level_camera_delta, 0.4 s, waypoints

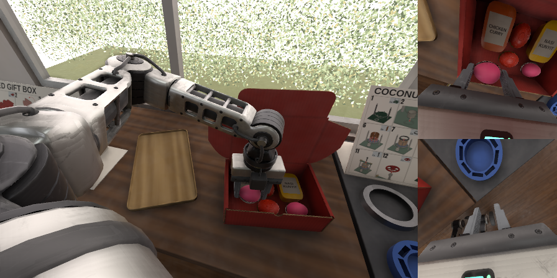R 397 367 7, 11 98 13, 75 0 -66, 31. L 108 420 277, 0 100 0, 100 0 -8, 59. Base. Head 42 40. Camera 515, 0 65 76, 100 0 0

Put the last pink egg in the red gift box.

R500500500 L500554500500500500496 B500500500
